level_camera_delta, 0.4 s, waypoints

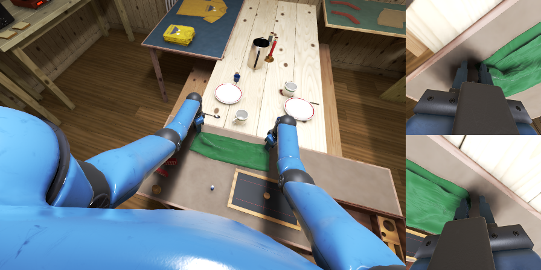R 368 845 433, 0 100 0, 88 0 48, 26. L -33 846 552, 4 100 -8, 48 -9 -87, 26. Base. Camera 867, 0 86 51, 100 0 0

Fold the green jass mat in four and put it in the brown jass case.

R508402480522520510500 L482402488521483485500 B500500500
